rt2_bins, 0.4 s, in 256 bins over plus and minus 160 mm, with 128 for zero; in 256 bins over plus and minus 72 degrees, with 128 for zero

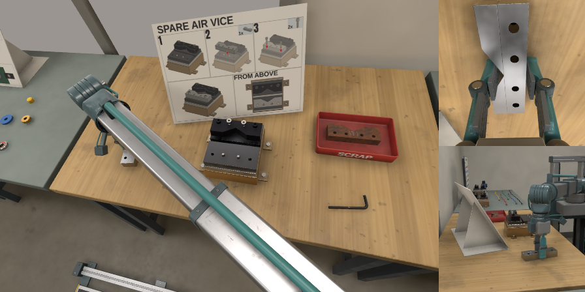R 927 -496 21, 0 0 -100, 98 20 0, 31. Base. Camera 480 -184 638, 23 -48 -84, -96 -24 -12

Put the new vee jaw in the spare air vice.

0 126 128 157 128 128 129 253 128 128 128
